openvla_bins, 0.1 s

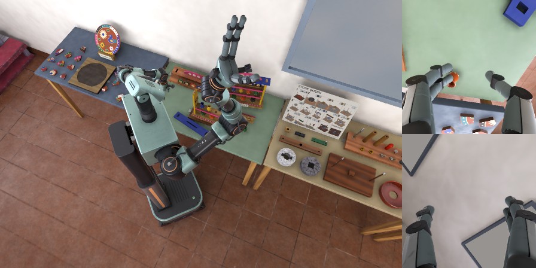R 105 -198 614, 30 -24 -92, -24 -96 17, 126, tips 0 -75 146, 12 74 147, -12 74 147. L -279 -310 2046, -2 46 89, -22 86 -46, 60, tips 0 40 146, 12 -38 147, -12 -38 146. Base. Camera 2553, -3 -44 -90

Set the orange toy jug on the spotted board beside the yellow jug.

128 128 128 128 128 128 255 128 128 128 128 128 128 128 128 128 117 119 138 131 129 125 123 128 128 128 128 128 128 128 128 128 128 128 128
